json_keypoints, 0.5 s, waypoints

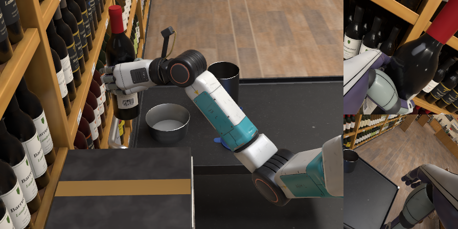R 525 100 404, 0 0 -100, 100 0 0, 93, tips 15 -10 122, 21 103 119, 4 105 123, -13 105 119, -28 101 98. L 518 664 245, 81 41 -41, 45 -89 0, 63, tips 13 -9 123, 20 -91 122, 4 -82 123, -13 -87 120, -28 -92 103. Camera -493 470 876, 79 5 -61, 3 -100 -5
{"right": {"points": [525.5, 100.3, 524.2, 468.7, 100.1, 404.3, 581.8, 100.1, 404.1], "thumb": [14.8, -9.7, 122.0], "index": [21.3, 103.4, 119.1], "middle": [3.9, 105.1, 122.9], "ring": [-12.6, 105.4, 119.5], "little": [-28.4, 101.5, 98.4]}, "left": {"points": [420.7, 614.4, 294.1, 536.9, 626.8, 244.7, 499.6, 700.5, 244.6], "thumb": [12.6, -8.9, 122.7], "index": [20.0, -90.9, 122.4], "middle": [3.6, -82.1, 123.0], "ring": [-12.8, -86.7, 119.6], "little": [-28.1, -92.4, 102.9]}}

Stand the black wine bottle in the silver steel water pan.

{"right": {"points": [524.4, 98.9, 524.3, 467.7, 98.8, 404.4, 580.8, 98.9, 404.2]}, "left": {"points": [511.6, 571.1, 290.6, 625.8, 566.8, 240.9, 608.5, 631.3, 240.6], "thumb": [22.6, -59.9, 102.7], "index": [20.4, -70.7, 123.6], "middle": [3.6, -64.0, 119.0], "ring": [-12.5, -78.6, 119.5], "little": [-28.0, -92.5, 102.9]}}
